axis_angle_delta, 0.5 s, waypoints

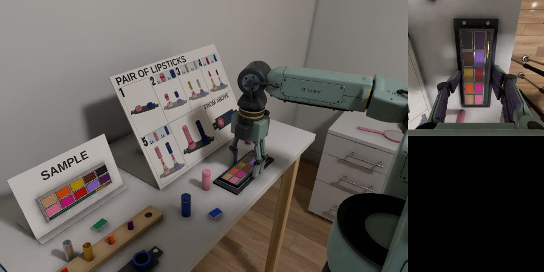R 584 -280 27, 0 0 -100, -100 0 0, 64. Base. Camera 244 354 529, 52 -68 -51, -78 -62 2

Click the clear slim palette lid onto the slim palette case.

position: 0.0 0.0 1.2; gripper: 5.2
base: 0.0 0.0 0.0
